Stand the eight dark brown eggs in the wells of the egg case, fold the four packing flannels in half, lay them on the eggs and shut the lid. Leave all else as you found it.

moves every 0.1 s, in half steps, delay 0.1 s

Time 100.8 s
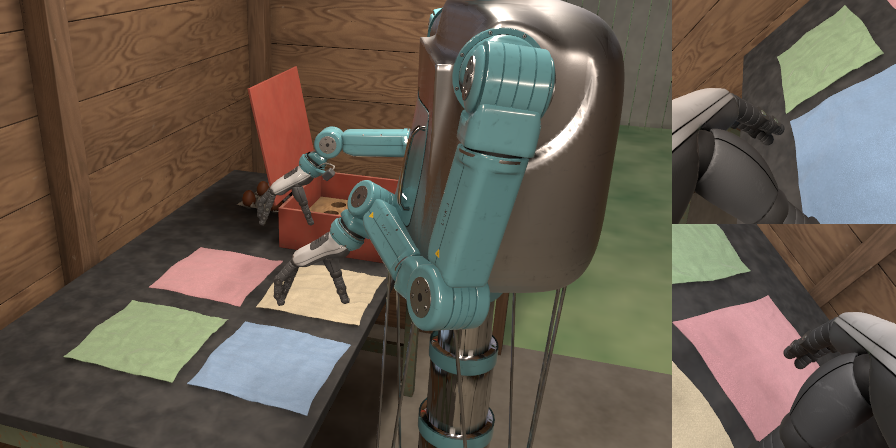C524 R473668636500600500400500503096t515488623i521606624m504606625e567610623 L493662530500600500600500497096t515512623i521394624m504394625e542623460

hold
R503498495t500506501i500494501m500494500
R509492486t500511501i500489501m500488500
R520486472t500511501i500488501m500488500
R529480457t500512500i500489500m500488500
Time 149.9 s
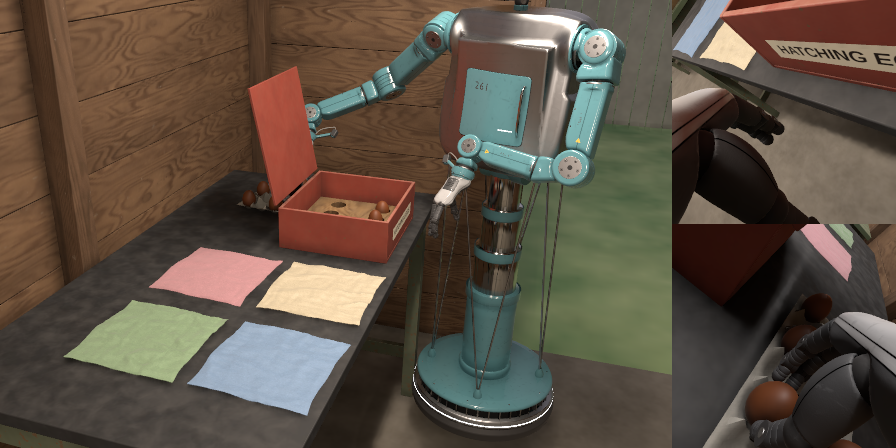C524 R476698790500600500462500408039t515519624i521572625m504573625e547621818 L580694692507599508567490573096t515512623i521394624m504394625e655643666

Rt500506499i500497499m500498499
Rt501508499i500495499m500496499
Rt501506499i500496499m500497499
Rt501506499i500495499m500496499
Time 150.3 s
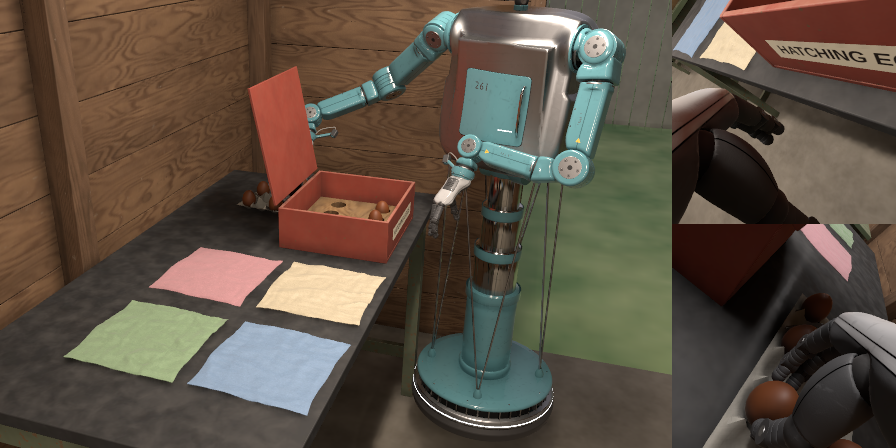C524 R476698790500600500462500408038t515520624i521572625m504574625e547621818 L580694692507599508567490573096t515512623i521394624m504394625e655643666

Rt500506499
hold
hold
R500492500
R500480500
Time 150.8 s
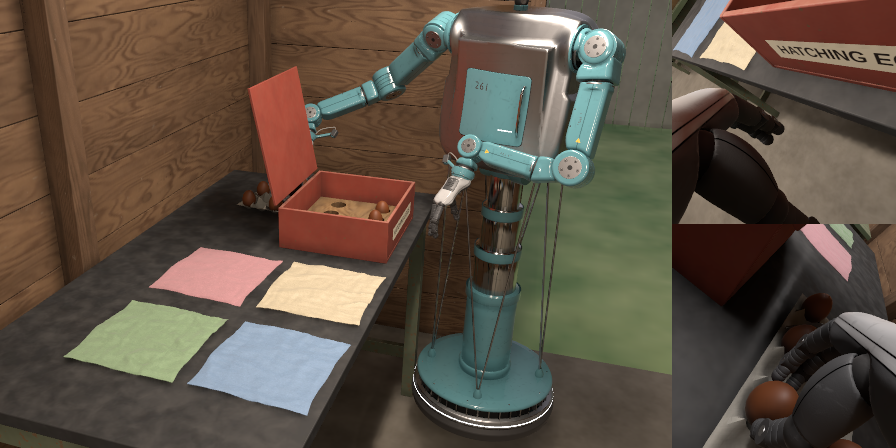C524 R476698790500600500462500408038t515520624i521572625m504573625e547621818 L580694692507599508567490573096t515512623i521394624m504394625e655643666

R500464500
R500452500498500500500
R509446498498502500500
R521446496498504500500t500509499i500495500
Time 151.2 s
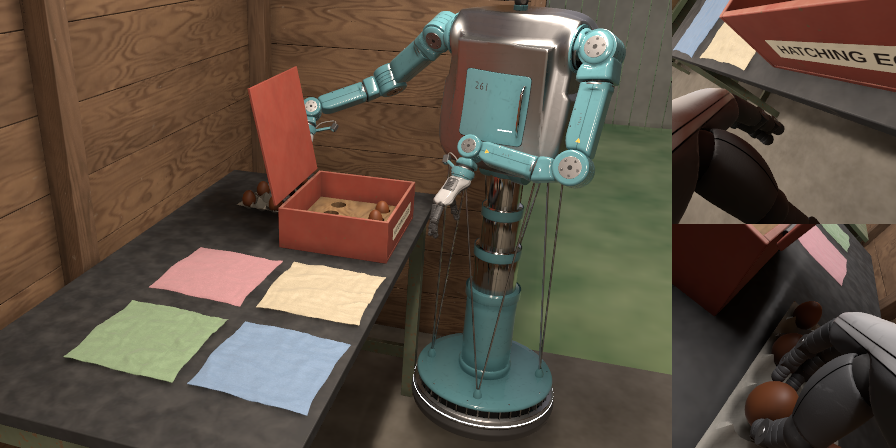C524 R476691790500600500462500408038t515520624i521572625m504573625e548618822 L580694692507599508567490573096t515512623i521394624m504394625e655643666

R542448494500506500500i500494499
R559450490500510500500t501510498m500496499 L500500500
R572452488500512500500
R576452487498512500500
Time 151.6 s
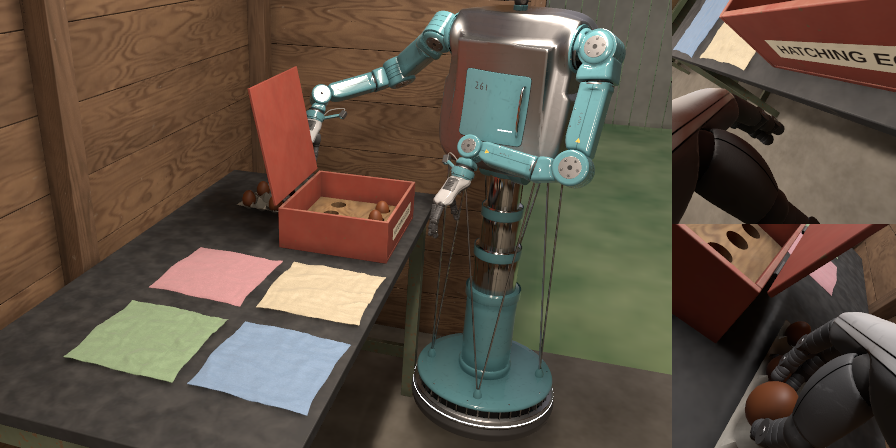C524 R484679788500600500457500410037t515520624i521571625m504573625e558613831 L580694692507599508567490573096t515512623i521394624m504394625e655643666

R579454486498512500500e581494521
R575456483500512498500e585516503
R566462477500516498500e578528488
R554472468500520500500e564522487
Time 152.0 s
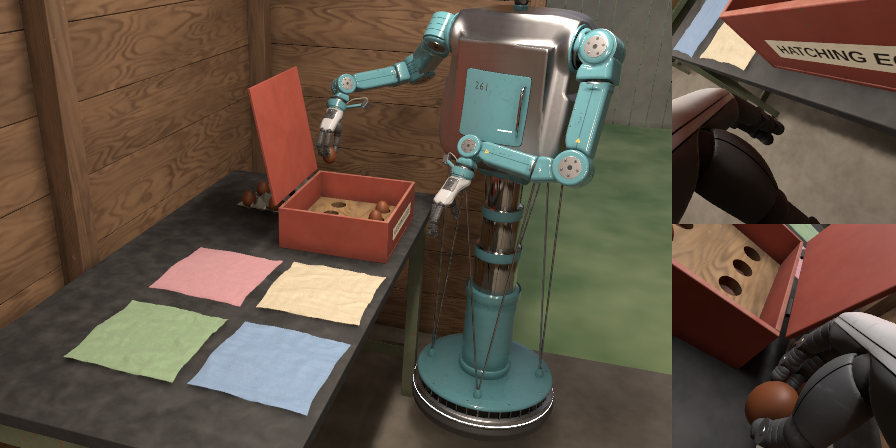C524 R501669786500600500449500414037t515520624i521571625m504573625e576612836 L580694692507599508567490573096t515512623i521394624m504394625e655643666

R538484455500526500500e542522484
R526494446498530498500
R519496441498534498500
R517498438500536500500
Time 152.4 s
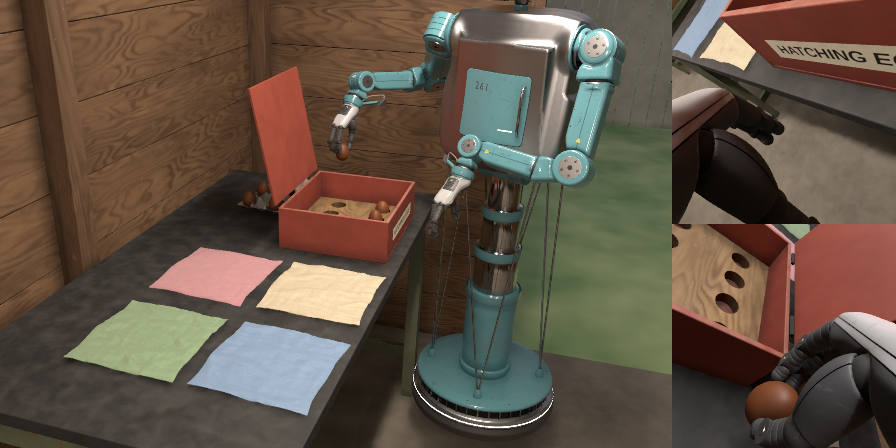C524 R510665777500600500433500425037t515520624i521571625m504573625e586618832 L580694692507599508567490573096t515512623i521394624m504394625e655643666

R517498438500536500500
R515498440498534500500
R506500440500534500500e500552441
R499502438500534500500e490554432
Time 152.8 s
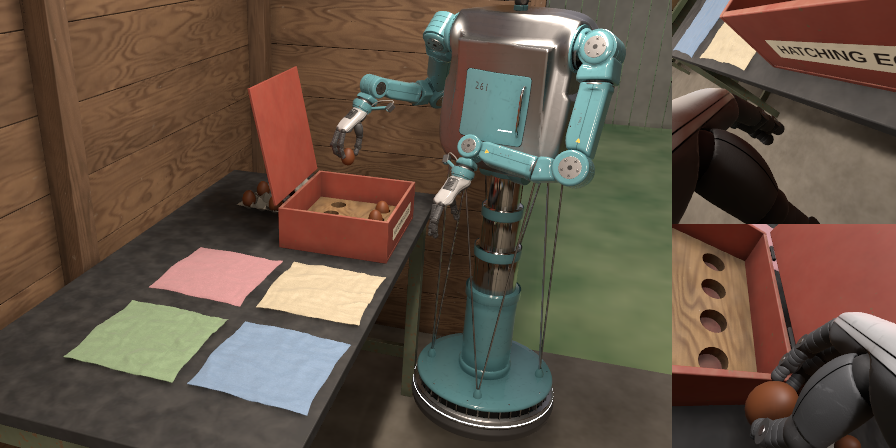C524 R514665764500600499416500445037t515520624i521571625m504573625e589629821 L580694692507599508567490573096t515512623i521394624m504394625e655643666

R486504438500536500500
R478508438500536500500
R476510440500534500500e461536433
R477514446500530500500e458524444
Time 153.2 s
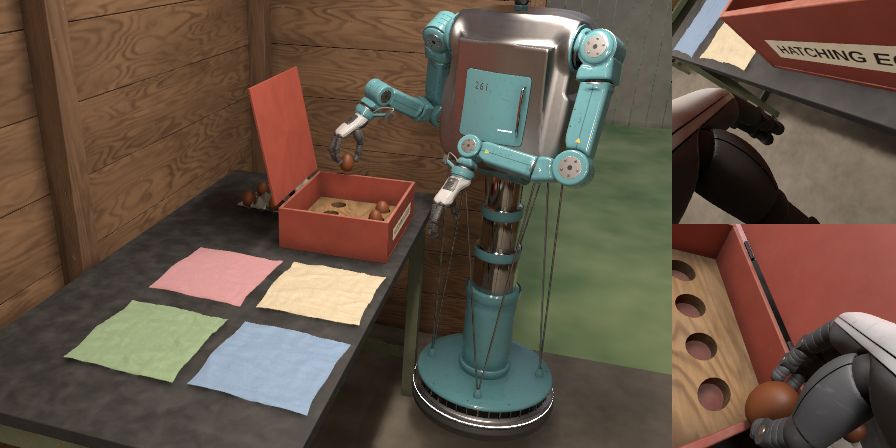C524 R511666750500600499405500469037t515520624i521571625m504573625e586641804 L580694692507599508567490573096t515512623i521394624m504394625e655643666

R480526461502522500500e476518456
R485538474500514500500e488508477
R490548490t500508499i499495499e500500498
R493554503500502500500t500509499i499494499m501496499e509498506
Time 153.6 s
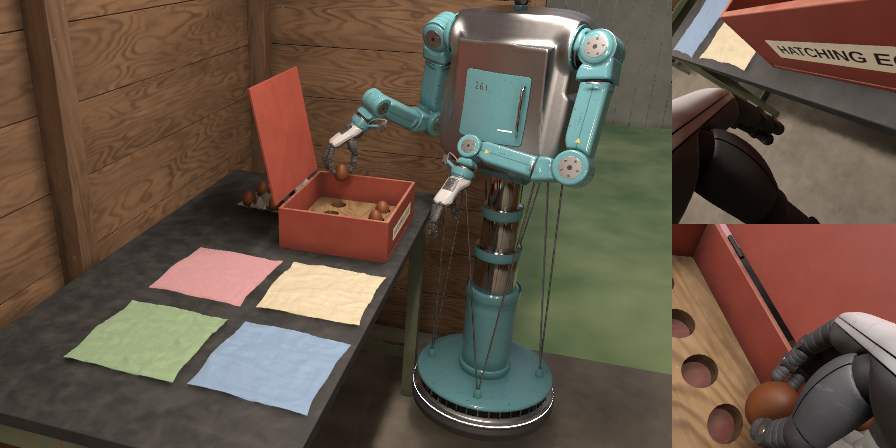C524 R507672741501600499401500486037t515520624i521571625m504573625e580645795 L580694692507599508567490573096t515512623i521394624m504394625e655643666

R497556505t500510499e512498509
R497552504e503496513
R497540504t500509498i500495499e500496512
R497526504t500510498i500494499e501498506
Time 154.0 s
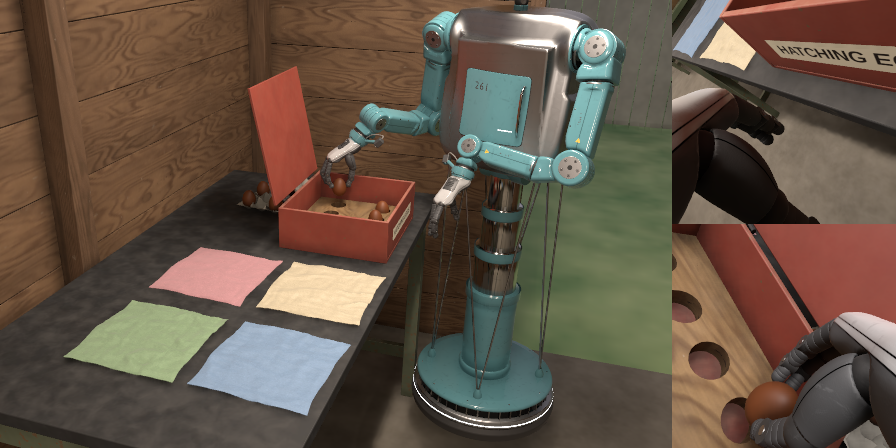C524 R506683741501600499401501487037t515520624i521571625m504573625e581644797 L580694692507599508567490573096t515512623i521394624m504394625e655643666

Rt500507499i500496500m500497500e502498502
R500502500
Ri499496499
hold
